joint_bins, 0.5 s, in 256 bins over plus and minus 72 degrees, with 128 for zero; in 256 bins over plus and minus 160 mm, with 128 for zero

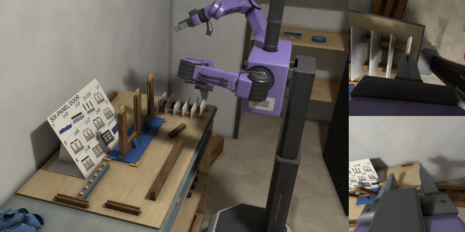R joints 140 54 75 127 -83 -90 103, 514 -158 1330, 87 0 -49, 0 -100 0, 60. L joints 96 1 71 98 -71 -63 -157, 357 -156 958, 0 -29 -96, -100 0 0, 5. Torso joints 831. Base. Camera -12 1736 1924, 24 -84 -49, -96 -29 3

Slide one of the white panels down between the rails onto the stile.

128 128 128 128 128 128 128 164 129 128 129 128 129 127 128 1 128 128 128 128
